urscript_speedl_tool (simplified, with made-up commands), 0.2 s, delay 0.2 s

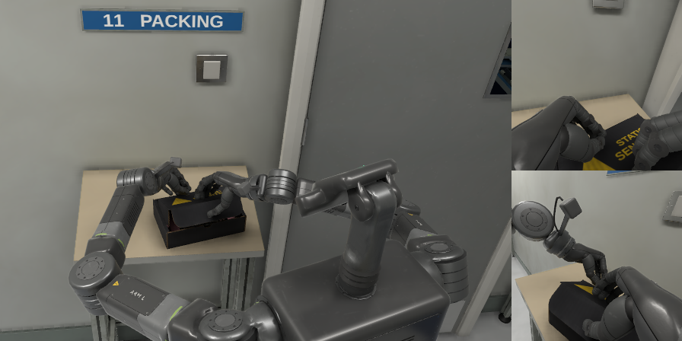R -43 1034 1134, -56 82 -7, -56 -32 77, 41, tips 15 18 124, 21 75 126, 4 74 125, -12 75 121, -28 77 109. L -101 1061 1217, 59 78 20, 20 10 -97, 0, tips 14 -40 123, 21 -49 125, 4 -51 125, -13 -51 122, -27 -53 109. Base. Camera 2008, 5 63 78, 100 -8 0

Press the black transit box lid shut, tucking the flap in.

right: speedl(in_tool([-0.019, 0.020, 0.010, -0.39, -0.02, -0.24]), a=5)
right: rq_move(150)
right: set_thumb([0.000, 0.000, 0.000])
right: set_index([0.000, 0.000, 0.000])
right: set_middle([0.000, 0.000, 0.000])
right: set_ring([0.000, 0.000, 0.000])
right: set_little([0.000, 0.000, 0.000])
left: speedl(in_tool([-0.003, 0.001, 0.004, 0.00, 0.00, 0.00]), a=5)
left: rq_move(255)
left: set_thumb([0.000, 0.000, 0.000])
left: set_index([0.000, 0.000, 0.000])
left: set_middle([0.000, 0.000, 0.000])
left: set_ring([0.000, 0.000, 0.000])
left: set_little([0.000, 0.000, 0.000])
set_base([0.000, 0.000, 0.00])
